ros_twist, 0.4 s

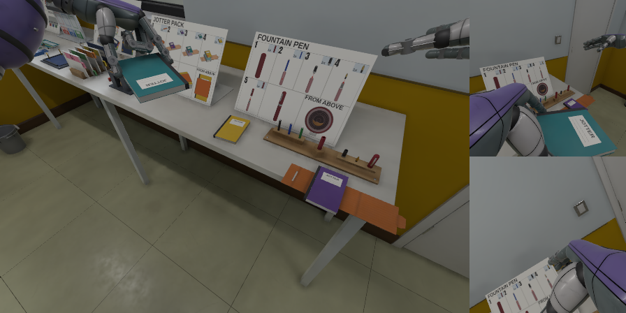R 545 -164 400, 65 64 -40, 70 -71 0, 96, tips 15 -12 123, 21 105 124, 4 106 126, -12 107 122. L 499 288 342, -36 -44 -82, -76 65 -1, 58, tips 14 2 125, 14 -96 126, 6 -45 63, -10 -43 56. Base. Head 14 46. Camera 140 19 511, 68 17 -72, 24 -97 0

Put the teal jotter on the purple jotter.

right_twist: {linear: {x: 0.000, y: 0.000, z: 0.000}, angular: {x: 0.00, y: 0.00, z: 0.00}}
right_gripper: {position: 0.096}
right_thumb: {thumb_x: 0.000, thumb_y: 0.000, thumb_z: 0.000}
right_index: {index_x: 0.000, index_y: 0.000, index_z: 0.000}
right_middle: {middle_x: 0.000, middle_y: 0.000, middle_z: 0.000}
right_ring: {ring_x: 0.000, ring_y: 0.000, ring_z: 0.000}
left_twist: {linear: {x: 0.000, y: 0.000, z: 0.000}, angular: {x: 0.00, y: 0.00, z: 0.00}}
left_gripper: {position: 0.043}
left_thumb: {thumb_x: 0.000, thumb_y: 0.000, thumb_z: 0.000}
left_index: {index_x: 0.000, index_y: 0.000, index_z: 0.000}
left_middle: {middle_x: 0.000, middle_y: 0.000, middle_z: 0.000}
left_ring: {ring_x: 0.000, ring_y: 0.000, ring_z: 0.000}
cmd_vel: {linear: {x: -0.059, y: -0.085}, angular: {z: 0.034}}
head: {pan: 0.00, tilt: 0.00}
